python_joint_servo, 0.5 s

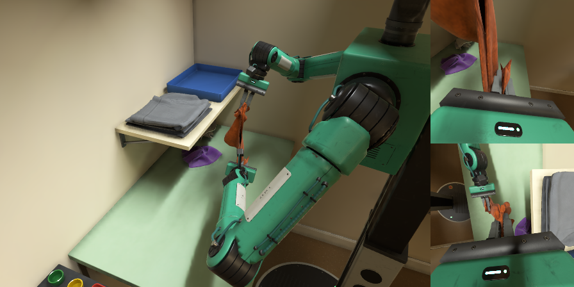R joints 61 30 -61 126 68 -94 158, 464 -25 470, 15 35 -93, 94 24 24, 7. L joints 25 40 -73 106 -95 12 -58, 431 -15 223, 26 -90 -34, -97 -23 -10, 4. Torso joints 918. Base. Camera 63 836 953, 43 -71 -56, -85 -53 2
right.servo_j([1.059, 0.517, -1.058, 2.191, 1.193, -1.641, 2.755])
right.gripper.move(0.007)
left.servo_j([0.440, 0.695, -1.272, 1.854, -1.653, 0.203, -1.013])
left.gripper.move(0.004)
torso.move(0.918)
base.move(0.000, 0.000, 0.000)

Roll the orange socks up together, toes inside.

right.servo_j([1.027, 0.530, -1.036, 2.192, 1.201, -1.608, 2.787])
right.gripper.move(0.005)
left.servo_j([0.416, 0.689, -1.239, 1.854, -1.660, 0.229, -0.737])
